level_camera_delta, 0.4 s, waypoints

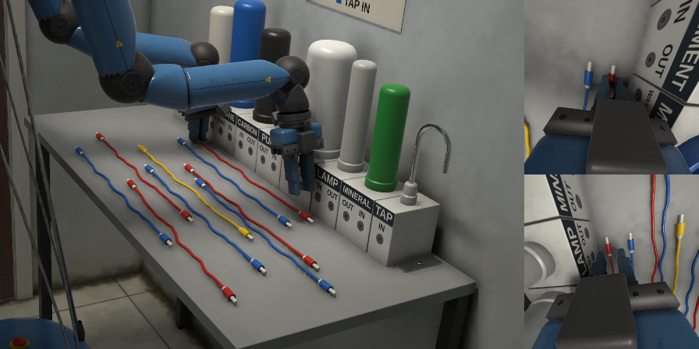R 133 612 1435, 19 96 -18, -84 7 -53, 24. L -101 664 1824, -2 96 29, 84 -14 53, 13. Base. Camera 684, 3 38 92, 100 -9 0

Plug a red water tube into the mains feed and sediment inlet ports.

R500501500500500500500 L500502500499500501511 B500500500
